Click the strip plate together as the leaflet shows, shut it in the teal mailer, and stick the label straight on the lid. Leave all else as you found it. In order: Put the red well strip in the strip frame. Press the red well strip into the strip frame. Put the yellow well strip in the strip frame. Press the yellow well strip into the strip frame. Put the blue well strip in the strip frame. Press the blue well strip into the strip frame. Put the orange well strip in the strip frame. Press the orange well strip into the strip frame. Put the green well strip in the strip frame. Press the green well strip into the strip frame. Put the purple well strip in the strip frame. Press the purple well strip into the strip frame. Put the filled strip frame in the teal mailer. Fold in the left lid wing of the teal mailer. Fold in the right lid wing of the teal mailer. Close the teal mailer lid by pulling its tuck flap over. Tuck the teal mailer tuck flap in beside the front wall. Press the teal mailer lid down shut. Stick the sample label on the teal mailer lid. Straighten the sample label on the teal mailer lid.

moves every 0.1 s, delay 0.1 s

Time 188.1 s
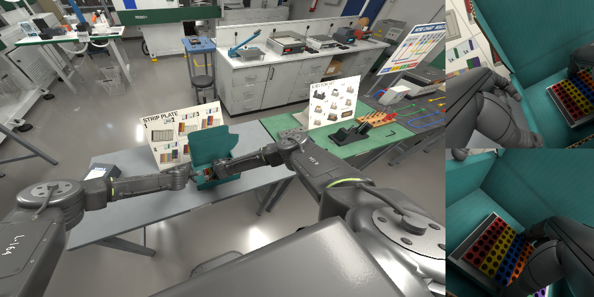C550 R491676359499600501469499595080t512489603i518589604m503590605r489590602l477583588e556586323 L465661345528595509535498406033t513493605i513432605m505464561r491466554l482467549e410580280 E481550

R502453500499500500500i500506497m500504498 Lt501482498i501515499m500500497l500500498
R508446498499500501500i500504498l500506496 Lt500491499i500498501m500500497r500500498
R515444497498500502500i500503498e534465506 Lt498505501i498482503m500500502r500500502l500501502
R519449495498499504500e538467502 Lt497508501i498479502m500499503r500500502
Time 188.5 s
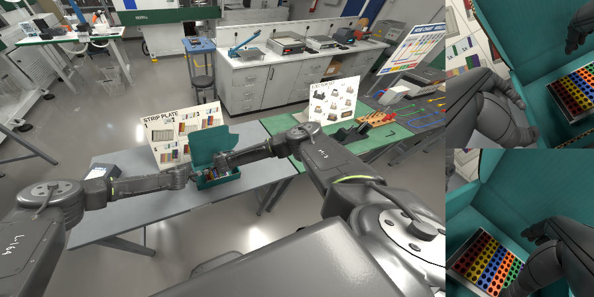C550 R492662359499600501469499595080t512484600i517591603m503595603r489595600l477592582e561578327 L465662345529595507535496406018t515486603i514448603m505464558r492466552l482467547e410580281 E481550

R520457494498499504500e535472499 Lt497509501i498476502
R515472495t500501500e525480498 Lt497509501i498475501m500500502r500500502
R509484497t500501500 Li498473501l500499501
Lt497509501i498473500
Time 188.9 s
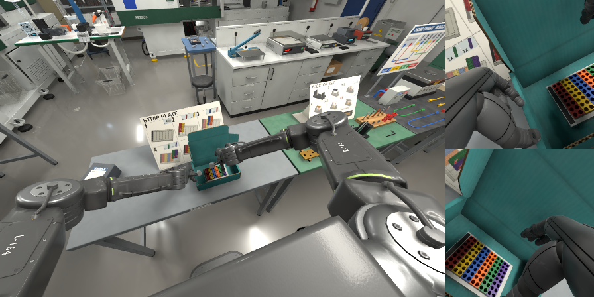C550 R497649357495600499468499595080t512484600i517591603m503595603r489595600l477593582e572569326 L465662345529595508535497406025t514488604i513440604m505463561r492467555l482468549e410580280 E481550

Lt497510500i498474499
Lt497511500i498473498
Li499476497
Lt497512499i499480496
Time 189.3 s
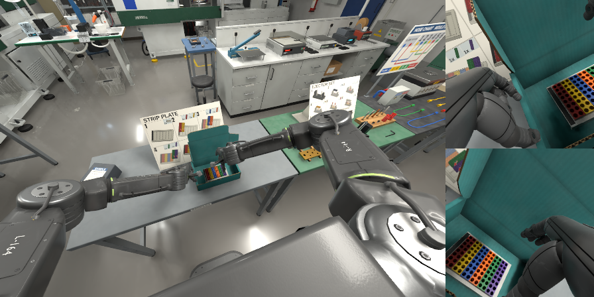C550 R497648356495600499468499595080t513485600i517591603m503595603r489595600l477593582e573568327 L465662345528595509535498406035t513489605i512421605m505464562r492467556l482467550e410580280 E481550

Li500507501
R501501500 Li501516502
R501501501 Li501517503
Lt495508500i502513501
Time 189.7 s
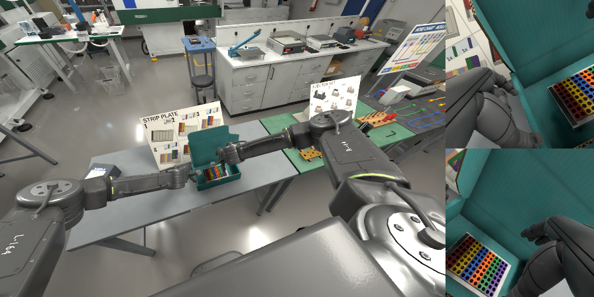C550 R498648356495600499468500595080t513485600i517591603m503595603r489595600l477593582e573568325 L464662345529595507535496406039t514493604i511419604m505464562r492467556l482467550e410579279 E481550

Li502513501
Li502514501
Lt494507500i502514501
Li502515501
Lt493506500
L505509495i502516500
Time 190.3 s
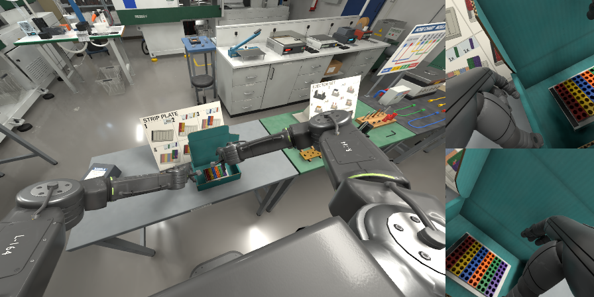C550 R498649356495600499468500595080t513485600i517592603m503595603r489595600l477593582e573568325 L464662345529596508536497407038t514494605i512425605m505464562r492467556l482467550e410580279 E481550

L505502495
L504493495t493504499i503515499
L502481496501501501500t499498499e493489501
L500473498502501501500t504494500e491483502
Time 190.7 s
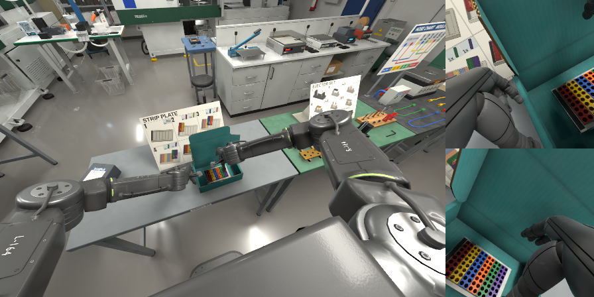C551 R498649356495600499468500595080t513485600i517592603m503595603r489595600l477593582e573568325 L465661344528596508535498406035t508498604i514438605m505464562r492467556l482467550e410580278 E481550

L499477497i499494501
Li498490501
Lt502498500i498490500
Li499494500
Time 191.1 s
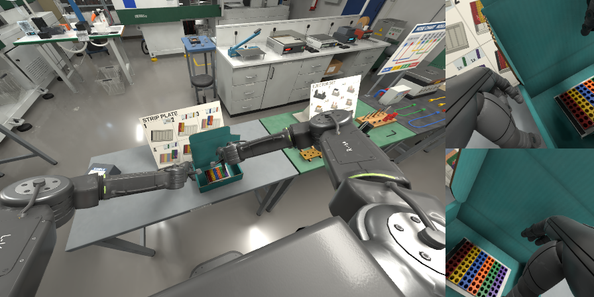C551 R498648356495600499468500595080t513485600i517592603m503595603r489595600l477593582e573568325 L465655343527596510535500406032t512493604i513434605m505464562r492467556l482467550e407576279 E481550

Ri500502498
hold
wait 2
L500499497
hold
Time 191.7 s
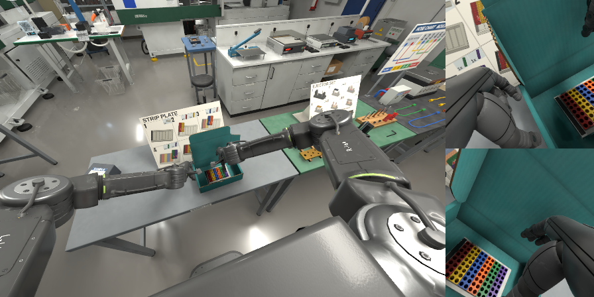C551 R498648356495600499468500595080t513485600i517591603m503595603r489595600l477593582e573568325 L465655343527596510535500406033t513492604i513429605m505464562r492467556l482467550e407575279 E481550

hold
L500500498
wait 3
Ri500503498m500498500
Rt500501501i499502499m500482500r500493502l500498502
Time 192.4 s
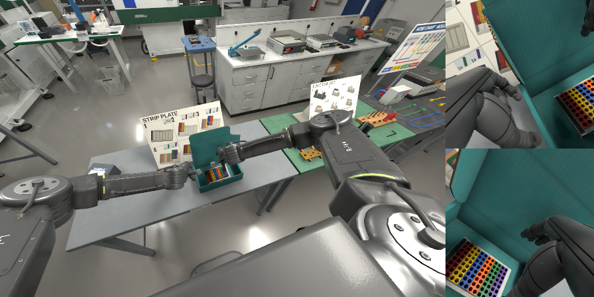C551 R498649356495600499468500595080t513485600i517591603m503595603r489595600l477593582e573568325 L465655343527596510535500406033t513492604i513429605m505464562r492467556l482467550e407575278 E481550

Rt500503502i497500500m501457489r501463498l501482507
Rt500504502i496499500m502449470r502442476l504451500
Rt500504502i497499500m502462465r502449460l506443476
Rr502475460l504462461
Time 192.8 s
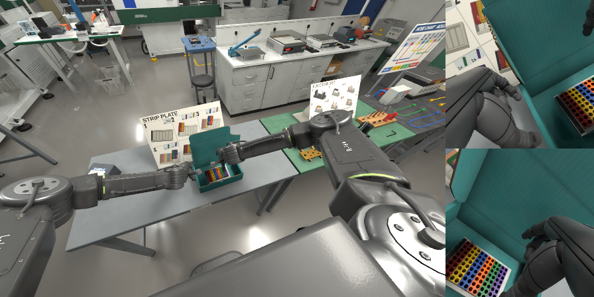C551 R498649356495600499468500595068t513488602i514590604m504546584r490546589l479558589e573568325 L465655343527596510535500406033t513492604i513429605m505464562r492467556l482467550e407576278 E481550

Rr501494480l502487470
Rm500498494l500499486
Rm500500495r500501496l500500496
Rr500501496 L502502497500499500500
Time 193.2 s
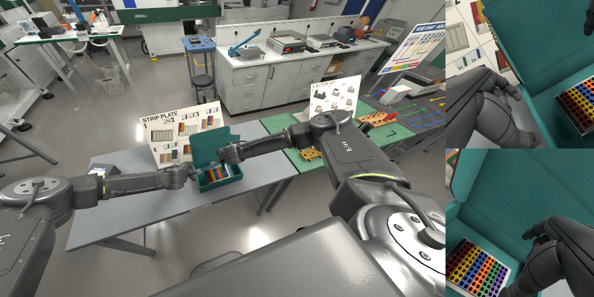C551 R498649356495600499468500595061t513489603i513589604m505536565r492533559l482532552e573568325 L465655343527596510535500406033t513492604i513429605m505464562r492467556l482467550e407576278 E481550

L505505495500498500500
L508510492500497500500
L510514491501497500500
L509515492501497500500
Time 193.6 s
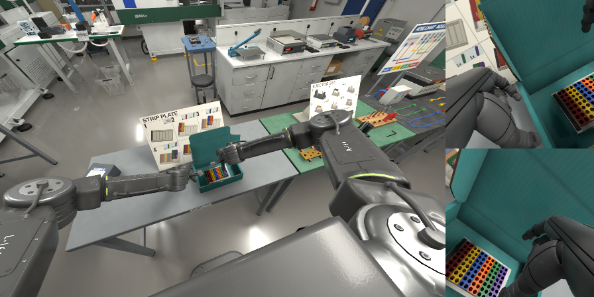C551 R498649356495600499468500595061t513489603i513589604m505537563r492534556l482533551e573568325 L466656342527596510537500407033t513492604i513429605m505464562r492467556l482467550e408577278 E481550

L506515494
L503513497
L500513498
L500512499
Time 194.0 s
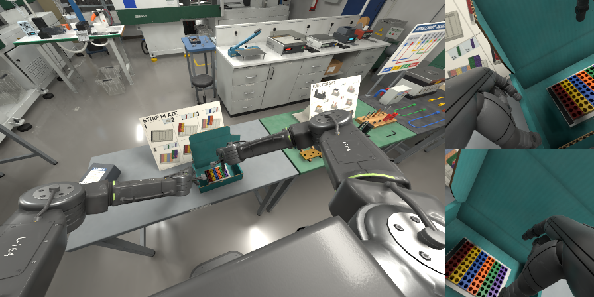C551 R498649356495600499468500595061t513489603i513589604m505537563r492534556l482532551e573568325 L468661341527596511539500408034t513492604i513429605m505464562r492467556l482467550e410581278 E481550

L500513498
Le506506501
L501513499t498499501
hold
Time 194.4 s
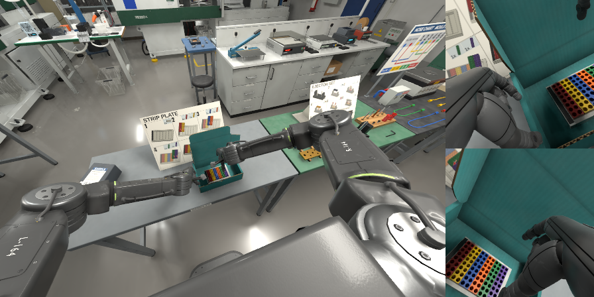C550 R498648357495600499468499595061t513489603i513589604m505537563r492534556l482532551e573568326 L468662342528595511538500408034t514492604i513429605m505464562r492467556l482467550e410582279 E481550

L501513499
Lt497499501i499501500
hold
Rt500501500i500497501 Lt496498501
R507495504499500502500t500506502i500489502 L501513498499500500500
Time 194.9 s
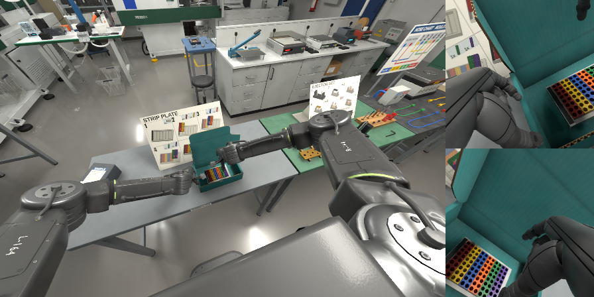C550 R497649357495600499468500595061t513489603i513589604m505537563r492534556l482532551e573568326 L468661342528595511538499408034t514493604i513429605m505464562r492467556l482467550e410581280 E481550

R518489509498499504500t500511501i500484501 L501512499498500500500
R533480516497499508500t500515501i500486501 L501512499498500500500t495498500
R547472521496498511500i500489500
R555467527495497513500t500510500i500488500e554470476
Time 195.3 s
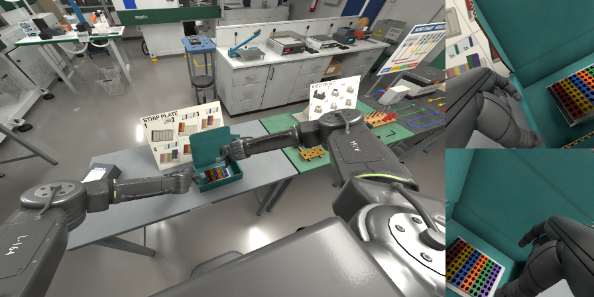C550 R503645360491600497468500595040t513502605i513573605m505537563r492534556l482532551e578566325 L468661342528595510538498408034t514493605i513430605m505464562r492467556l482467550e410581280 E481550

R557465532494497514500t500511500i500489500e548466476
R554467539494498514500t500511500i500495500e535466481 L501512498498500500500t495497500
R549469547495499513500t500505500e521472488
R542473555496500512500t500505499i500490498m500500499r500500499l501500499e507482497
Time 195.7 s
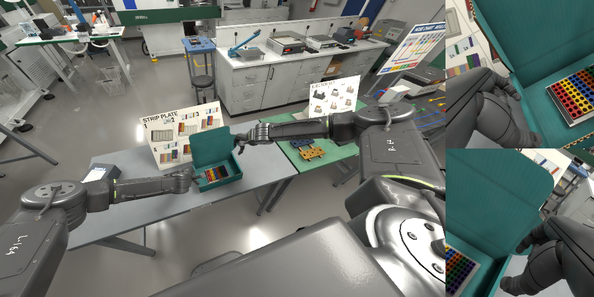C550 R519635369477597490465501594022t513514605i513562606m505537563r492534556l482532551e592557318 L468661342528595510538498408034t513493605i512430605m505464562r492467556l482467550e410581280 E481550

R534477561497500511500t500500499i500498500r500500499e498496501 Lt495497499
R517492555498500509500t500504499i500496499e487511508
R496510543t501514497i501489497m500500498r500500499l500501499e475521515 Li500500501
R482531525500500504500t500501500i500502500m500500501r500500501l500500501e469526518
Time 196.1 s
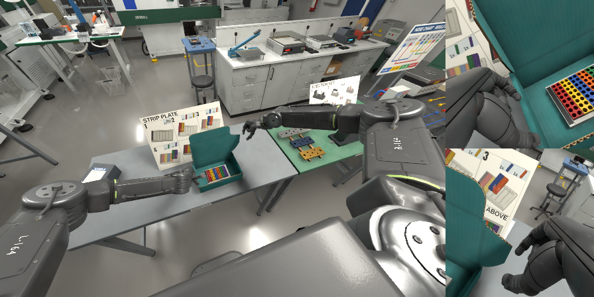C550 R529630386467593486464501593017t513518604i513558605m505537562r492534555l482533550e593554318 L468662342528596510539498408033t511492604i512430605m505464562r492467556l482467550e410581280 E481550

R476544510i499505501m500500501r500500501l500500501e470526514 Lt497497500
R481544494t499494502e481521508
R492535479e495507502 Lt498497500i500500501
R499523468e504489499
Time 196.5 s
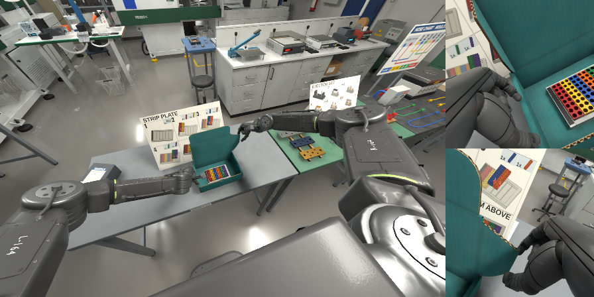C550 R523641389464592486464500593017t513518604i513560605m505537562r492534556l482533550e585562322 L468661342528595510539499408033t511493604i513430605m505464562r492467556l482467550e411581280 E481550

R501512462e510483498
R497506459e517490491 Li500499501
R487503459 Lt499496500
R475501462
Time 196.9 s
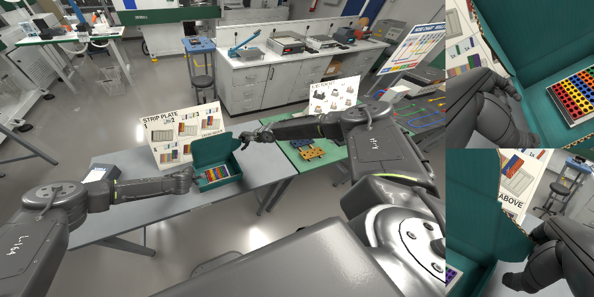C550 R524645378465593487465500593019t512518605i512564605m505537562r492534556l482533550e587559321 L468662342528596511539499408033t511492604i513430605m505464562r492467556l482467550e410581280 E481550

R463500472i501495500
R456499485i502495500 Lt500497500i500499501
R453500500i502495500
R455501512i502495500 Lt501497500
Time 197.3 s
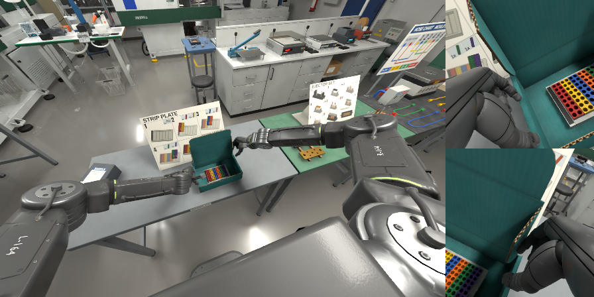C550 R514645370465593486464500593018t512518605i512562605m505536562r492534556l482533550e590565318 L467661342527596511539499408033t511491604i512430606m505464562r492467556l482467550e410581280 E481550

R464501522
R473501527i501499500 Lt501498500i500499500
R482500527i500501500
R488500524i500502500e475492513 Lt501498500
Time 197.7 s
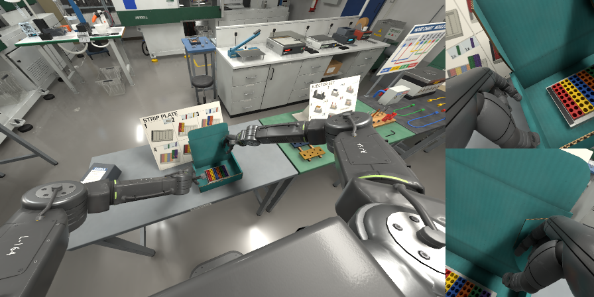C550 R503645375464592486464500593016t512518605i513557605m505537562r492534556l482533550e582567323 L468661342527596511539500408032t511491604i513430606m505464562r492467556l482467550e410582280 E481550

R493500517i500503500 Lt502498500
R498500508i500504500
R507500492i499505500
R518500478i499505500 Lt500501500
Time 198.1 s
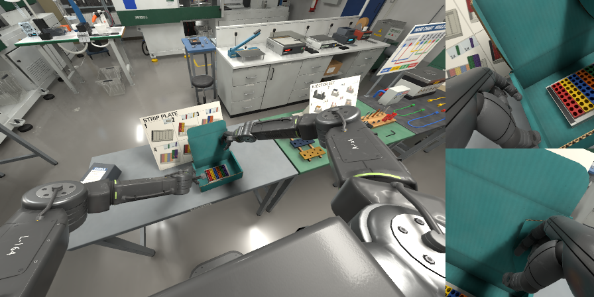C550 R501645380464592486464500593016t512518605i514557605m505537562r492534556l482533550e576565326 L468661342528595511539500408031t513490604i514430606m505464562r492467556l482467550e411582280 E481550

R528500468
R537500467i499503500
R543496476501501500500 Li498497500
R543490486504502501500 Lt500501501
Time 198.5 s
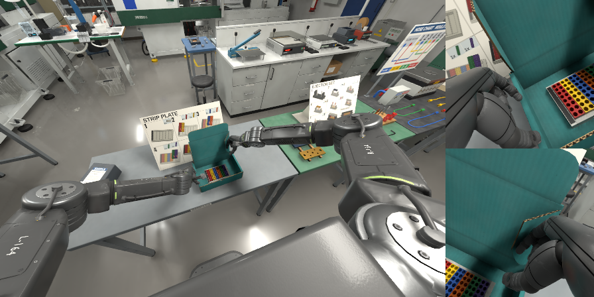C550 R510644371465593487465500594018t512518605i513562605m505537562r492534556l482533550e586566321 L468661342528595511539500408031t513491604i514430605m505464562r492467556l482467550e410582280 E481550

R534477493509504503500i500500501 Lt500502501
R522464496514506504500i500499501
R511459497516506505500i500498500 Lt500503500i498497500
R505461498515506504500
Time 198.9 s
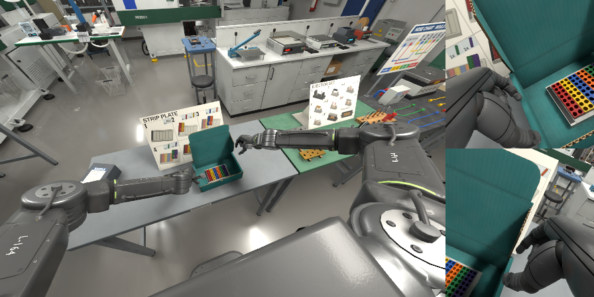C550 R520637369462592497469490594018t512518605i513562606m505537562r492534556l482533550e598566312 L468661342528595510538499408031t513490605i513430605m505464562r492467556l482467550e410581280 E481550

R502472499511504503500
Lt500504500
Li497497500
Lt499505500
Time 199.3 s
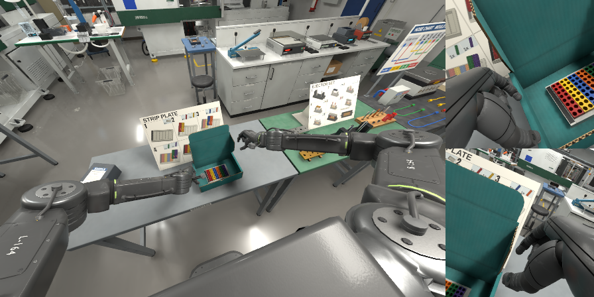C550 R521629368459591509473478594018t512518605i513561605m505537562r492534556l482533550e604566307 L468661342528595510538499408031t513490605i513430605m505464562r492467556l482467550e410581280 E481550

R499500501 Lt500505500
Li497497501
Lt500506500
L500512497
R498500501 Lt500501500
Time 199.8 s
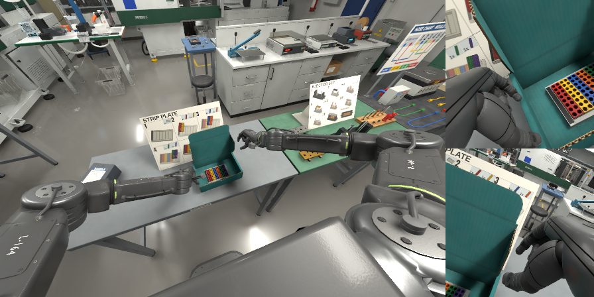C550 R521628369459591510473478594018t512518605i513561605m505537562r492534556l482533550e604566306 L468661342528595511538499408035t512494605i512430605m505464562r492467556l482467550e410581280 E481550

R497500501 Lt500497500i498497500
hold
Lt500496500
Lt501496500
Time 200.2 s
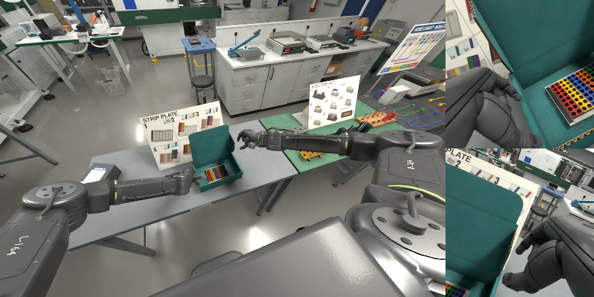C550 R520628369459591510473478594018t512518605i513561605m505537562r492534556l482533550e604566307 L468661342528595511538500408037t512495605i512429606m505464562r492467556l482467550e410582280 E481550

Lt501495500
hold
Lt501495500i499499500
L499507499
R499501501 L499500499
L499490499498499500500
L499478499500498500500t500499500i499500500e494486503
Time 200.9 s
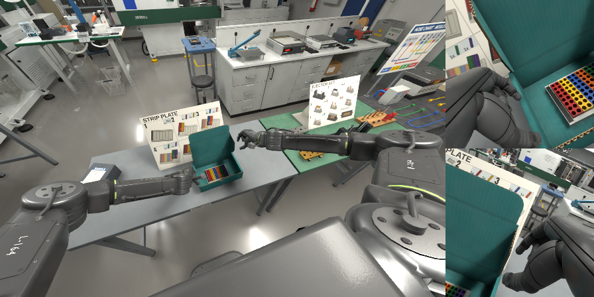C550 R520628368459591510473478594018t512518605i513561605m505537562r492534556l482533550e604566306 L468661342528596510538499408032t513491604i512428605m505464562r492467556l482467550e410581280 E481550

L500475499502497501500t500502500
L500479497i501501500
L500489497501499500500i501501500
hold
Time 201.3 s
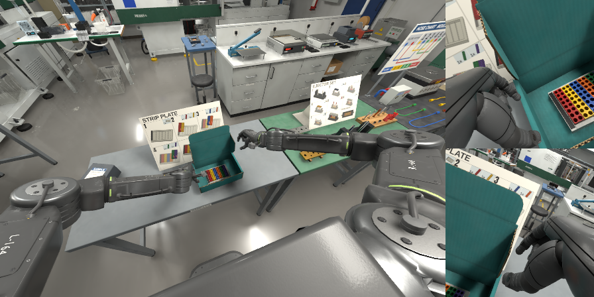C551 R521628367459591510473478594018t512518605i513561605m505537562r492534556l482533550e605566304 L468655341527596512541500409032t513491604i512428605m505464562r492467556l482467550e409578279 E481550

hold
hold
hold
hold
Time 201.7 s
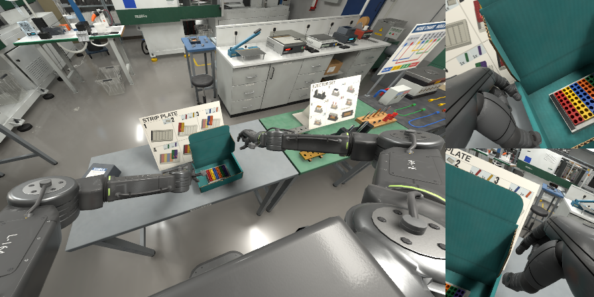C551 R520628368459591510473478594018t512518605i513561605m505537562r492534556l482533550e604566305 L468654341527596512541500409033t513491604i512429605m505464562r492467556l482467550e408577279 E481550

L500505498
L501510498
L501515498
L501516499
